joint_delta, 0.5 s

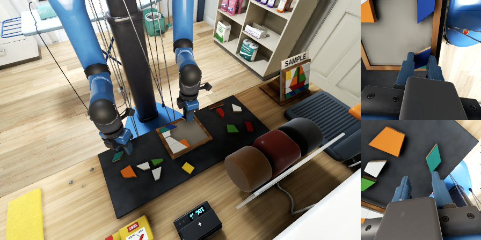R joints 5 4 108 0 -111 42, 450 -246 841, 0 1 -100, -73 -68 -1, 39. L joints -25 7 104 0 -111 -74, 432 51 844, 0 0 -100, -99 17 0, 25. Torso joints 678. Base. Camera 836 -210 1449, -53 29 -80, 48 88 0

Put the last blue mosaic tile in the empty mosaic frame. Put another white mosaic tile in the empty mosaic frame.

R552495490495511366500 L478501493499506618495 B500500500
